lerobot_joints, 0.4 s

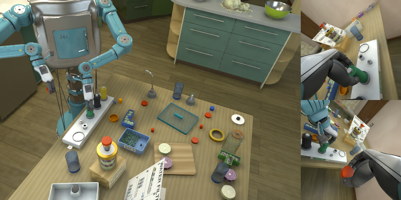R joints 64 57 -71 133 42 -80 65, 413 -188 234, 0 0 -100, 99 17 0, 34, tips 15 18 125, 21 68 125, 4 67 125. L joints 73 12 -96 87 32 -72 85, 503 -11 123, 1 -1 -100, -100 7 -1, 34, tips 14 -22 124, 21 -70 125, 4 -70 125. Torso joints 436. Base. Camera 1503 -185 1146, -63 36 -69, 42 90 9
{"right_j1.pos": 64.1, "right_j2.pos": 56.5, "right_j3.pos": -70.9, "right_j4.pos": 133.5, "right_j5.pos": 42.0, "right_j6.pos": -80.4, "right_j7.pos": 64.8, "right_grip.pos": 36, "right_thumb_x.pos": 15.3, "right_thumb_y.pos": 17.8, "right_thumb_z.pos": 124.6, "right_index_x.pos": 21.0, "right_index_y.pos": 67.8, "right_index_z.pos": 125.4, "right_middle_x.pos": 4.3, "right_middle_y.pos": 66.7, "right_middle_z.pos": 124.5, "left_j1.pos": 72.5, "left_j2.pos": 11.6, "left_j3.pos": -96.4, "left_j4.pos": 87.3, "left_j5.pos": 32.2, "left_j6.pos": -71.8, "left_j7.pos": 84.7, "left_grip.pos": 35, "left_thumb_x.pos": 14.5, "left_thumb_y.pos": -21.5, "left_thumb_z.pos": 124.2, "left_index_x.pos": 20.6, "left_index_y.pos": -70.2, "left_index_z.pos": 125.5, "left_middle_x.pos": 4.5, "left_middle_y.pos": -70.0, "left_middle_z.pos": 125.3, "t1.pos": 436.0, "forward.pos": 0.0, "left.pos": 0.0, "turn_left.pos": 0.0}

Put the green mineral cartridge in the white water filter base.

{"right_j1.pos": 64.1, "right_j2.pos": 56.5, "right_j3.pos": -70.8, "right_j4.pos": 133.5, "right_j5.pos": 42.0, "right_j6.pos": -80.5, "right_j7.pos": 64.8, "right_grip.pos": 21, "right_thumb_x.pos": 17.2, "right_thumb_y.pos": 39.8, "right_thumb_z.pos": 120.4, "right_index_x.pos": 20.2, "right_index_y.pos": 55.2, "right_index_z.pos": 122.0, "right_middle_x.pos": 4.6, "right_middle_y.pos": 59.3, "right_middle_z.pos": 121.6, "left_j1.pos": 72.5, "left_j2.pos": 11.9, "left_j3.pos": -96.3, "left_j4.pos": 87.9, "left_j5.pos": 32.3, "left_j6.pos": -72.1, "left_j7.pos": 84.7, "left_grip.pos": 56, "left_thumb_x.pos": 14.4, "left_thumb_y.pos": -11.0, "left_thumb_z.pos": 124.3, "left_index_x.pos": 20.4, "left_index_y.pos": -83.5, "left_index_z.pos": 125.5, "left_middle_x.pos": 4.2, "left_middle_y.pos": -83.4, "left_middle_z.pos": 125.3, "t1.pos": 435.8, "forward.pos": 0.0, "left.pos": 0.0, "turn_left.pos": 0.0}
